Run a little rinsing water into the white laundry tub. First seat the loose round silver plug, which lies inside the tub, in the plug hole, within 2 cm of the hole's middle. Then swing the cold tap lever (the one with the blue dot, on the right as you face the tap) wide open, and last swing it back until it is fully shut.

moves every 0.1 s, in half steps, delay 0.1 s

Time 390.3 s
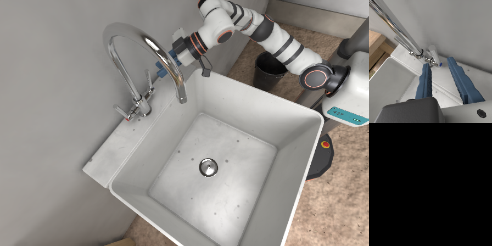C563 R467603346415548478480511597034e557608397

R500496500
hold
R499498498501502502494
R487500494
R473504490
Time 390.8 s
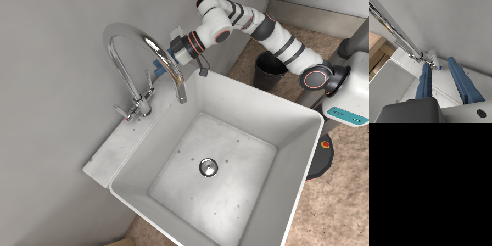C563 R466603346415548479481510598034e558606396

R463508489
R462510487
R471510489
R481506495
R489504502
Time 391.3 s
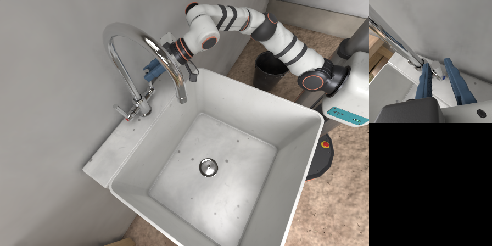C563 R457605343415548479481510598028e556602389

R494502506498500501472
R498502504
R501500502
hold
hold
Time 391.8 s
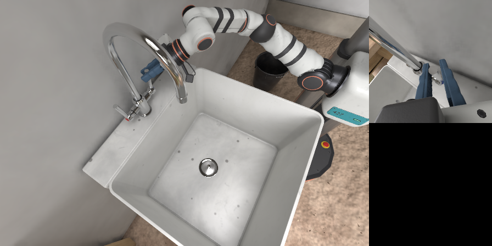C563 R455606344414547479481510598013e555602388

hold
hold
R510500494507500505500
R517500490517500509500
R524504486523500512500
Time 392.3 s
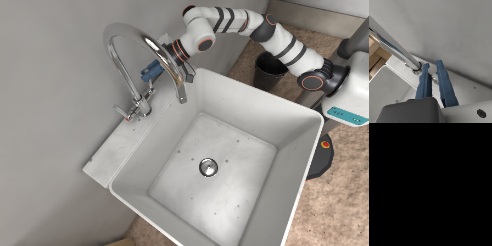C563 R455606344413546481482507598013e555602388

R528508484530500512500
R528510484533500513500
R526512485531502514500
R524516486531506514500
R524518486533508513500
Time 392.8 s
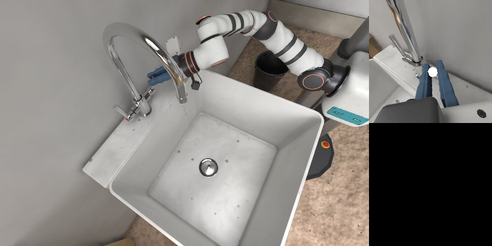C563 R461608341407536493485480597013e557602391

R522520490533508513500
R520522491532510516500
R517524493531512517500
R515524494529514518500
R511526496528516516500
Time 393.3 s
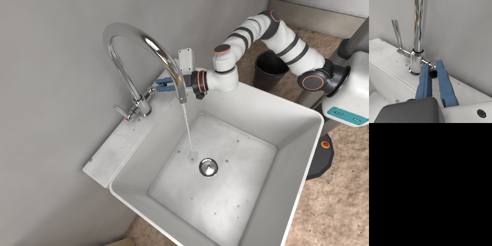C563 R466613339402520509498453588013e557599388

R510528497528518516500
R506526499525518520500
R504524500523518519500
R501520502518516515500
R501516502513512511500
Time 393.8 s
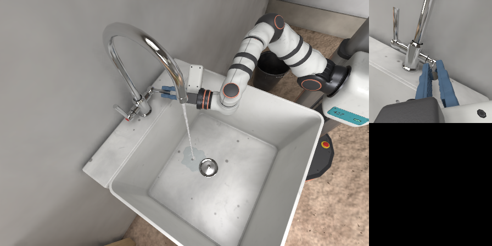C563 R468619338403498524520437575013e556595376

R498510501508510507500
R498504501
hold
hold
R499492503496500493510
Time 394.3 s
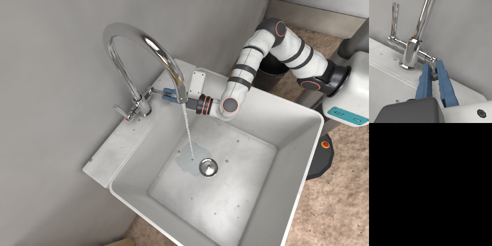C563 R468621338404492528526435571013e555594371

R498482504490494487506
R496474505486488483500
R496470509479486480500
R494466510476486479500
R494468513476486482500
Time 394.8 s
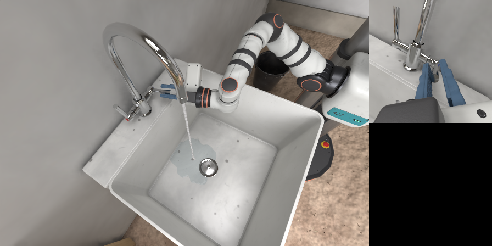C563 R467617337402508520511440579019e556596381

R491470517474486483500
R489470520473488481500
R488472523471490482500
R487474521470490485500
R485476522470492485500
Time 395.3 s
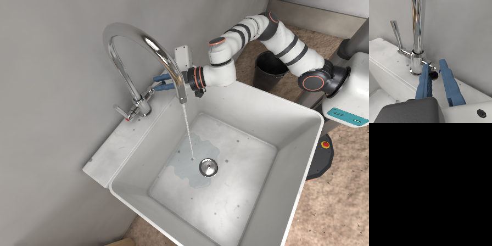C563 R464611339404529503491461592019e557602390

R484478523468494484500
R481480523468496484500
R481484523470498485500
R481488523471500487500
R481490523474502487500
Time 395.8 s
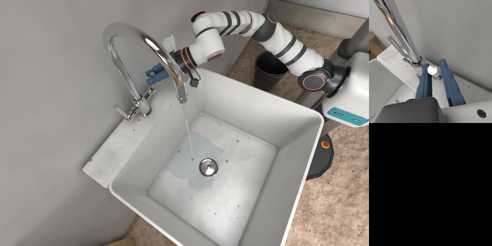C563 R458607343411543485480492598019e556603391

R484492521481504490500
R489492518485504495500
R493494516
R495496515498504501500
hold
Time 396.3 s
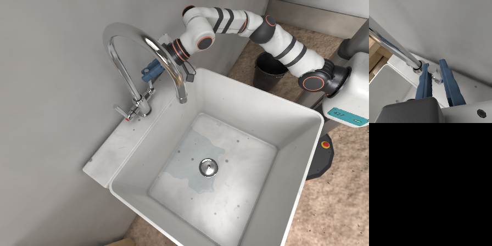C563 R455606344415548477480511597019e555603389

hold
R498496504498502501511
R502492496498502501521
R520486498
R544480500
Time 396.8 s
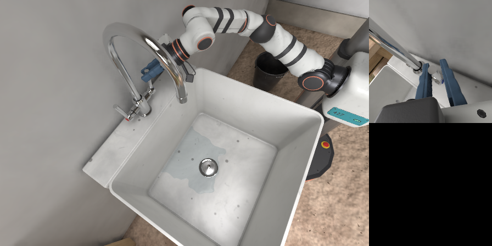C563 R455606344415548478482511598027e555602388

R568478493
R579484484
R579496477
R572504472
R558508473
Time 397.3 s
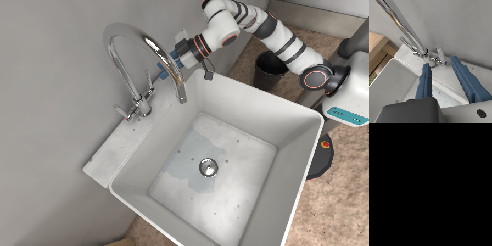C563 R472602342414547479482512598040e559605397

R541508479
R521506488
hold
hold
hold
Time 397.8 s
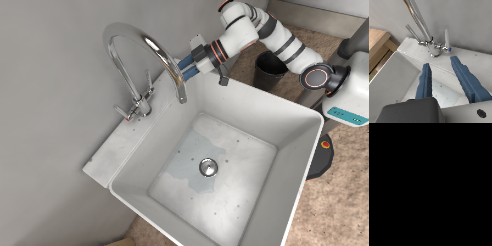C563 R481604337414547479482512598040e559607399

R503498498
hold
hold
hold
hold
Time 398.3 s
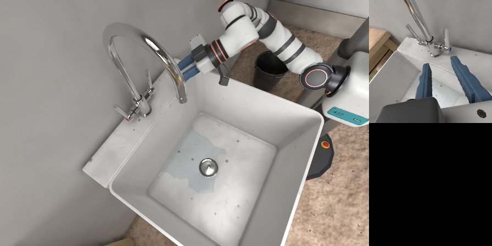C563 R481604337415547478482512598040e559607399

hold
hold
hold
hold
hold
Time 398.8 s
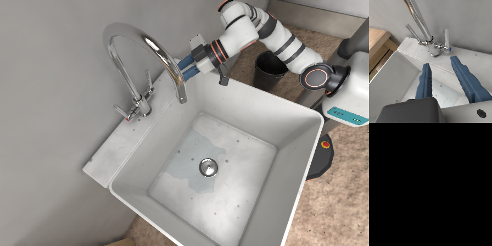C563 R481604337415547478482512598040e559607399

hold
hold
hold
hold
hold
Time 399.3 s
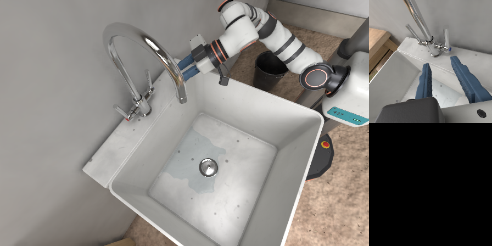C563 R481604337415547478482512598040e559607399

done
